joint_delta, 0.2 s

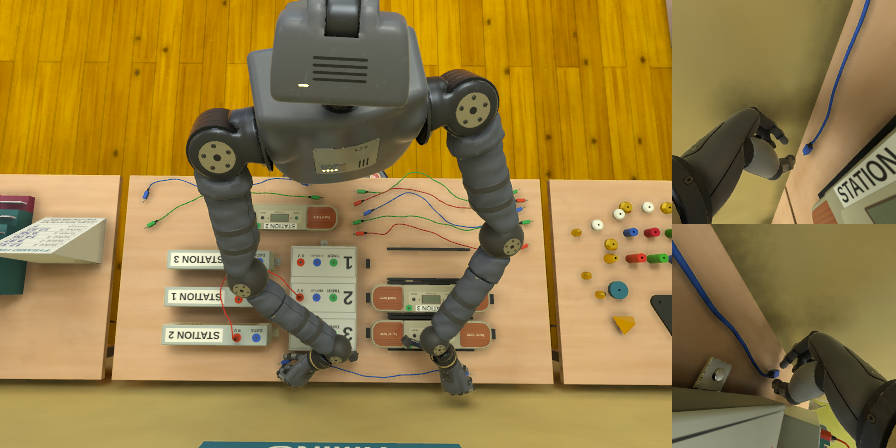R joints 44 9 -76 48 1 -92 64, 550 -247 20, -32 -63 -70, 89 -45 0, 9, tips 15 30 124, 15 64 125, 7 43 74, -10 40 66, -21 39 59. L joints 51 20 -85 56 -2 -58 44, 670 250 50, 20 68 -71, -96 28 0, 9, tips 15 -30 124, 15 -65 125, 7 -44 74, -10 -40 66, -21 -39 59. Torso joints 807. Base. Camera 361 -64 1261, -15 3 -99, 18 98 0

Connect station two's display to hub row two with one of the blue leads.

R501508474512494534486501t500500500i500500500m500500500r500500499l500500500 L500500500501500499500501t500500500i500500500m500500499r500500500l499500500 B500500500
